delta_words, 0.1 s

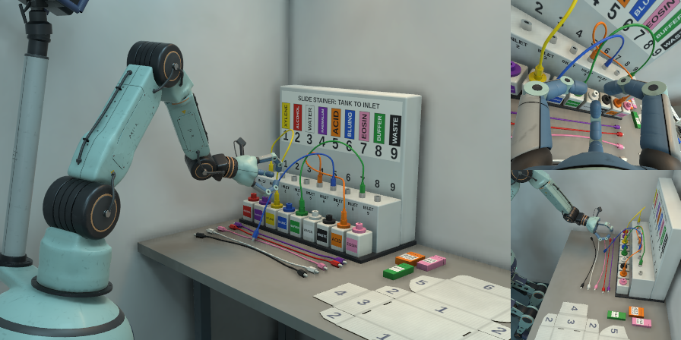R 62 405 1812, 85 25 46, 49 -7 -87, 28, tips 0 -22 132, 19 11 132, -19 11 132. Base. Camera 610, 0 21 98, 100 0 0

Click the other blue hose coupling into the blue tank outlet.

R left 51 down 28 near 16 tipnear 3 ccw 4 tipleft 5 open 4t500499500i502501500m498501500 B500500500
